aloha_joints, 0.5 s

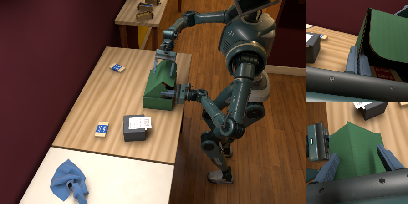R joints 76 13 -77 93 -99 60 -15, 448 140 200, 8 65 -76, 99 0 10, 80. L joints 7 54 -57 127 -61 -64 -82, 436 215 125, 100 2 0, 2 -100 0, 2. Torso joints 400. Base. Camera 273 1329 1147, 14 -70 -70, -98 -17 -2
[0.121, 0.938, -0.998, 2.217, -1.065, -1.121, -1.424, 0.02, 1.332, 0.222, -1.339, 1.621, -1.724, 1.051, -0.266, 0.73, 0.400, 0.000, 0.000, 0.000]

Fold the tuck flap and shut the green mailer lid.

[0.087, 0.949, -1.007, 2.252, -1.073, -1.153, -1.439, 0.27, 1.332, 0.222, -1.345, 1.621, -1.739, 1.049, -0.259, 0.73, 0.400, 0.000, 0.000, 0.000]
